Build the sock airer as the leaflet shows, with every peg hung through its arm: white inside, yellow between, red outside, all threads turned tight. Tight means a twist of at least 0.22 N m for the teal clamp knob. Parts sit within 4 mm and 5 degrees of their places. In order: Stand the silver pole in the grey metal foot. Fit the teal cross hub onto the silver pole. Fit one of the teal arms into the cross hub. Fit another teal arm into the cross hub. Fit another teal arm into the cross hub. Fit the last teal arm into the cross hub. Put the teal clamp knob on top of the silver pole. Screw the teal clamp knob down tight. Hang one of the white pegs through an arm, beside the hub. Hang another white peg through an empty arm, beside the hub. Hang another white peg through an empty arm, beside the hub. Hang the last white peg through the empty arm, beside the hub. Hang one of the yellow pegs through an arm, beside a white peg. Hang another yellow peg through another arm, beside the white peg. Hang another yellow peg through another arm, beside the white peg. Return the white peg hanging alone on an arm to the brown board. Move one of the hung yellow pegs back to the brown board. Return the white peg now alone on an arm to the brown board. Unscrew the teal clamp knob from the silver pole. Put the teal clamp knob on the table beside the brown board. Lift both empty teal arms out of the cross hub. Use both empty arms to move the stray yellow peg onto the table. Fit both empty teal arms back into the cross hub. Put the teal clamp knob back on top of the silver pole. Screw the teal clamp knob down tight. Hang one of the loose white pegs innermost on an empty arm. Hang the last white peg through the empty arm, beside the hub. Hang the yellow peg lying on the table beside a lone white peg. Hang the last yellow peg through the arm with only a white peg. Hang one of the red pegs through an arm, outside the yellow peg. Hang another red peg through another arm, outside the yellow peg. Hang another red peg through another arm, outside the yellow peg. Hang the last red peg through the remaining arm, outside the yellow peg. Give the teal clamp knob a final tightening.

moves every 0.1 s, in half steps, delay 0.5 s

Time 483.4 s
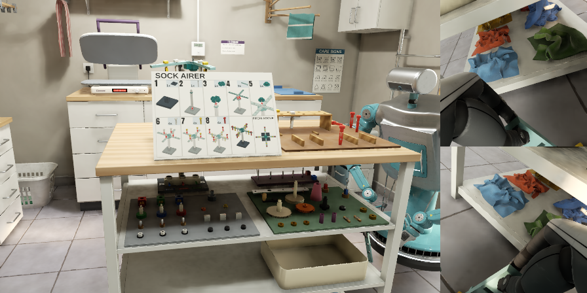C516 R704739655524594477413510452000t516539624i517552625m506545562e702648734 L721740616495595531587489547000t516460623i517447624m507455563e786647573

hold
R501516494502500499500 L496514505
R502534492 L492532510502500499500
R503550486502500496500 L488550515503500498500
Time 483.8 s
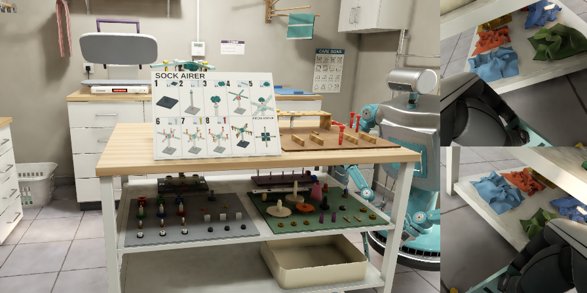C516 R703740657523595478413510452000t516539624i517552625m506545562e697647735 L721740616495595531587489547000t516460623i517447624m507455563e786647573

R503558486501500494500 L485560517503500498500
R502562484501500494500 L483562518
R503560486502500496500e520516436 L484560516502500499500e453518556
R502550489e516512441 L491550511
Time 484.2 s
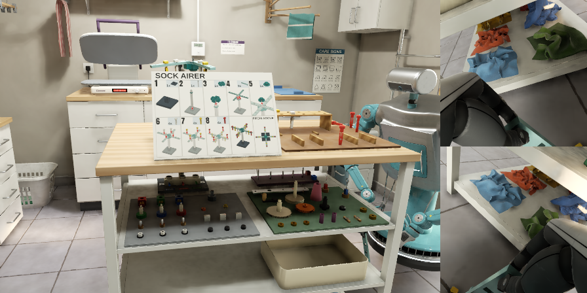C516 R703742656523595478413510452000t516539624i517552625m506545562e698647734 L721742617495595531587489547000t516460623i517447624m507455563e785647573

R500538493 L494540506
R501530497 L498530504
R501524497 L498524501
R502518499 L498520501
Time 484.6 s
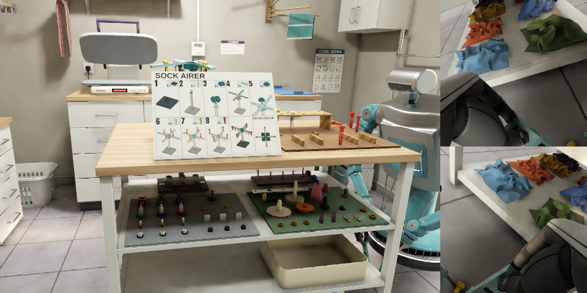C516 R704754654527594479413514452000t516539624i517552625m506545562e702651724 L718755621496594533587487547000t516460623i517447624m507455563e779652584

R500516500 L499516503
R500510500 L501510502501500497500
hold
L499500498
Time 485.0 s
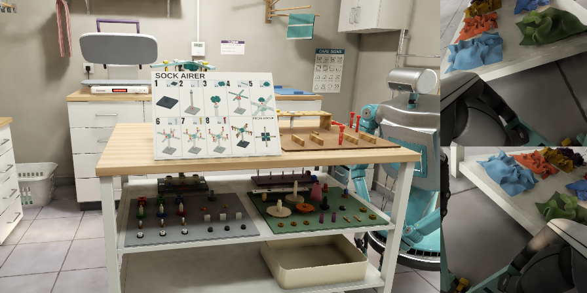C516 R704762652527594480413514452000t516539624i517552625m506545562e705653713 L716763622497594534587486547000t516460623i517447624m507455563e771654593

hold
hold
R498504497501500497500 L503502501498498504500
R498506494 L503504505497498507500
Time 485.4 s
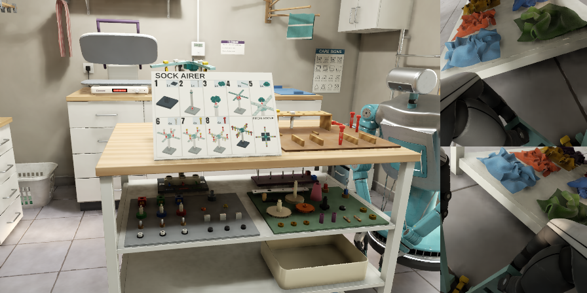C516 R704765652527594480413514453000t516539624i517552625m506545562e707654708 L717765622498594534587485547000t516460623i517447624m507455563e767654597

R497506492501500497500 L503504508497500507500
R500504493 L500504507497502507500
R502504492 L499502506
L497500507501500502500
